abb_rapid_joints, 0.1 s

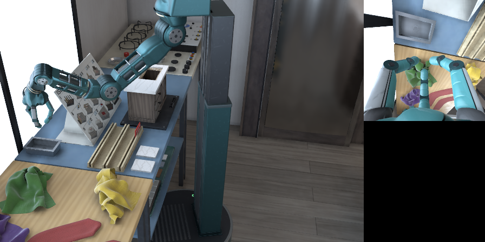R joints -18 49 73 -31 -97 -136, 629 122 192, -2 1 -100, -80 60 2, 27, tips 0 -22 153, 19 11 152, -19 11 152. Torso joints 714. Base. Camera 278 1612 1120, -13 -83 -54, -99 15 1
MoveAbsJ [-18.1,49.4,73.3,-31.1,-96.7,-136.0], vmax, fine, tool0;
g_MoveTo 27.5;
Set_thumb [0.0,-22.4,152.7];
Set_index [19.1,11.0,152.1];
Set_middle [-18.8,10.9,152.4];
Set_torso [713.7];
Set_base [0.0,0.0,0.0];

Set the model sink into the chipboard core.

MoveAbsJ [-14.9,47.5,67.6,-26.8,-85.4,-139.6], vmax, fine, tool0;
Set_thumb [0.0,-21.8,152.5];
Set_index [19.6,10.7,152.2];
Set_middle [-19.1,11.0,152.5];
